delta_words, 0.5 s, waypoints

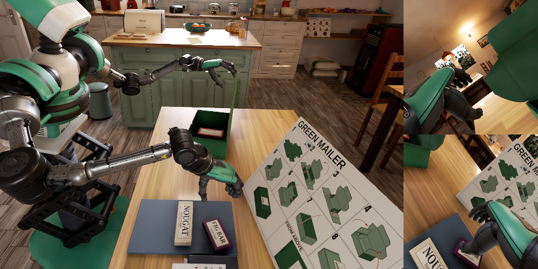R 55 502 510, 0 100 0, 89 0 45, 62, tips 15 8 124, 21 85 126, 4 85 126, -13 86 121, -27 88 109. L 130 400 1136, 68 70 -22, -68 71 19, 65, tips 15 -6 124, 21 -87 126, 4 -87 125, -12 -87 122, -27 -88 110. Base. Camera 1400, 1 52 85, 100 -3 0

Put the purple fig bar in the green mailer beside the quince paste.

R left 1 down 20 near 69 cw 6 close 1t500500500i500499500m500500500l500500500 L right 0 open 1t500499500i500500500r499500500l500498500 B500500500
